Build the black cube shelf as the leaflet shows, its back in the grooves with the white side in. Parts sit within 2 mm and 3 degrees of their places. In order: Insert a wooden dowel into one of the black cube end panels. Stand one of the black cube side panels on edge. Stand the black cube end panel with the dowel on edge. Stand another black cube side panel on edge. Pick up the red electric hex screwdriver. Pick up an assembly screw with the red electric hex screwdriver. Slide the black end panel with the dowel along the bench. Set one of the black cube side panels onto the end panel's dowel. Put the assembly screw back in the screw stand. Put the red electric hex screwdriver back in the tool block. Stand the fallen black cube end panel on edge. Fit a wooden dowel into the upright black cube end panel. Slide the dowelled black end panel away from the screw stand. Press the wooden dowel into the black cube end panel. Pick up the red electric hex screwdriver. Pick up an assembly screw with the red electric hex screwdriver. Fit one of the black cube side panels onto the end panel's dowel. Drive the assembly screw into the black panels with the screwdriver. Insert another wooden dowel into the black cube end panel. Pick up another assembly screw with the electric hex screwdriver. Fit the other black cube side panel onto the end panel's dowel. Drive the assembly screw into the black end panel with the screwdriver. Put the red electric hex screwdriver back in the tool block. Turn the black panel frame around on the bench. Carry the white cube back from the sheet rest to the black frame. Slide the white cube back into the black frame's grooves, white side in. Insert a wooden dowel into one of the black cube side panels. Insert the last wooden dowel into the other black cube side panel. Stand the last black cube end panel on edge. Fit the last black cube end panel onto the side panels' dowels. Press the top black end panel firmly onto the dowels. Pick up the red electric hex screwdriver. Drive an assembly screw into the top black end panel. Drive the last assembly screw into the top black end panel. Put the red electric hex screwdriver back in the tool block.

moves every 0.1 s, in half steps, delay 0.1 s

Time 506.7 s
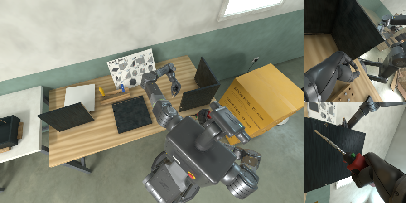C560 R597780393548506587436435540000t516538619i521552623m505544620r488548620l473562609e645755297 L540774427470540413408463515000t515462624i516443625m506456567r490459560l478459555e490719417

R457478506496474473500t501528487i498480490l500499500e515478510 L513484506486472527500
R457478506496474473500e516472518 L513484503484472526500
R454476506496474473500e513470518 L512482504484470526500
R454476506499472473500e511476514 L512484504484470526500
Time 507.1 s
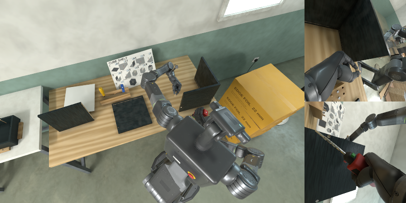C560 R588777395533499594419449528000t516538619i521551622m505544620r488548620l472562609e648752299 L543771428481526405415448502000t515462624i516443625m506456567r490459560l478459555e490719417

R455476505499474473500e510474516 L513482503484470526500
R458478505499474473500 L514484501484472526500
R457476506496474473500 L513480503486472524500
R457476506496474473500 L512482504486470524500
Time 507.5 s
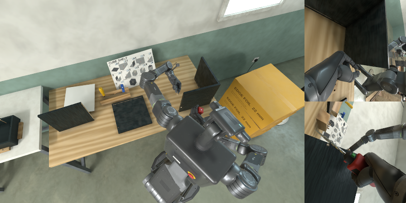C560 R579772396515496599407465513000t516538619i520551622m505544620r488548620l472562609e650746302 L546768429497514401425434493000t515462624i516443625m506456567r490459560l478459555e488717416

R457476506496474473500e505456532 L510482503484470526500
R457476506499472473500e501464527 L513482500484470526500
R457474506499472473500e499462530 L515482494484472526500
R458476507497474472500e497452539 L518482484486472524500
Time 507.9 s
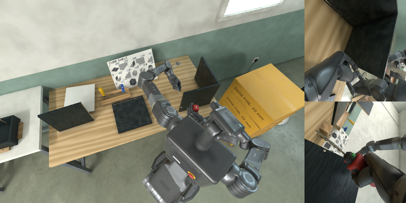C560 R569769398497496600402483497000t516538619i520551622m505544620r488548620l472562609e651738308 L549764430515504401440421487000t515462624i516443625m506456567r490459560l478459555e485715415

R462478505496478476500 L518486465489480517500
R472484503497484482500 L515490453495490509500
R484488500 L511496460
R494492498498496496500
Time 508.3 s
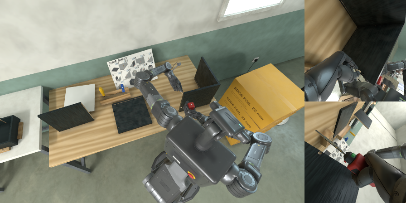C560 R561765400482499598402499482000t516538619i520551622m505544620r488548620l472562609e651730314 L553762425528500404451414486000t515462624i516443625m506456567r490459560l478459555e479712413

L502498494500500500500
hold
hold
Rt500527487i499482492r500498499l501498500
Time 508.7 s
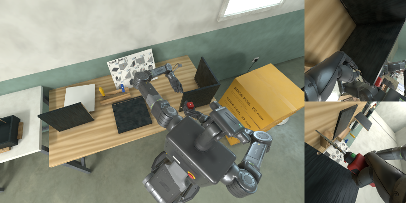C560 R561765400480500598402500480000t516538619i520551622m505544620r488548620l472562609e651728315 L554762423528500404452413486000t515462624i516443625m506456567r490459560l478459555e478712412

hold
hold
L500498497
R501498498
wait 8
R503494513
R503492528
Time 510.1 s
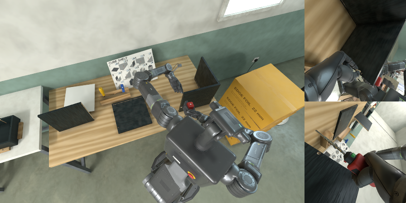C560 R561765400480500598402500480000t516538619i521552622m505544620r488547620l472562609e651728315 L554762423528500404452414486000t515462624i516443625m506456567r490459560l478459555e478712412

R502490535
R497494529 L500498497
R498496519
R497496513e488504508
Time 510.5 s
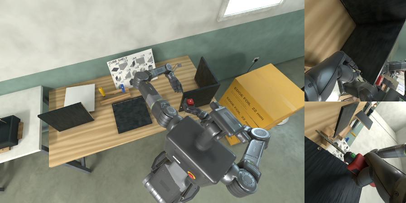C560 R561764406480500598402500480000t516538619i521552622m505544620r488547620l472562609e648726319 L554762423528500404452414486000t515462624i516443625m506456567r490459560l478459555e478712412

hold
hold
R500498497
hold
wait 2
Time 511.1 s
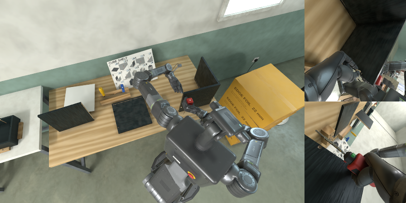C560 R560764408480500598402500480000t516538619i521552622m505544620r488547620l472562609e647727319 L554762423528500404452414486000t515462624i516443625m506456567r490459560l478459555e478712412

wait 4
L498490493503502500500
L496486489504502501500
L496486489
hold
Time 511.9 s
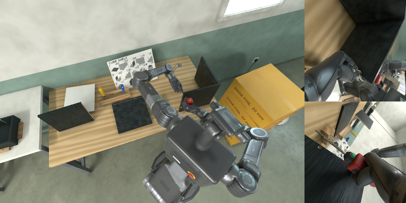C560 R560764408480500598402500480000t516538619i521552622m505544620r488547620l472562609e647727319 L553761422527501404452414485000t515462624i516443625m506456567r490459560l478459555e477711412

hold
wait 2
L501498498500502500500
hold
hold
